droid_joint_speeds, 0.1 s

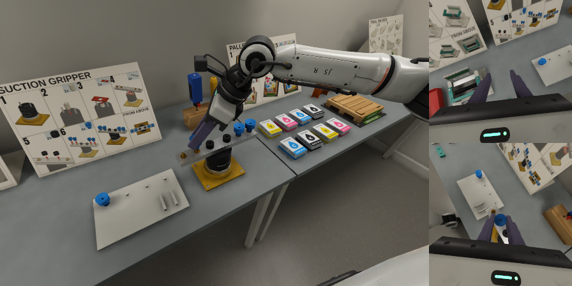R joints 92 48 -87 104 -85 63 -6, 518 -105 177, 24 45 -86, 88 -48 0, 32. L joints 29 100 -23 123 -94 61 27, 456 406 212, 54 -5 -84, -10 -100 0, 55. Torso joints 347. Base. Camera 148 -28 521, 68 -24 -69, -34 -94 0

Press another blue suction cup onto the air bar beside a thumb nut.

[-0.04, -0.02, -0.02, 0.00, -0.04, -0.04, 0.01, 1.00, 0.00, 0.00, 0.00, 0.00, 0.00, 0.00, 0.00, 0.57, 0.000, 0.000, 0.000, 0.00]
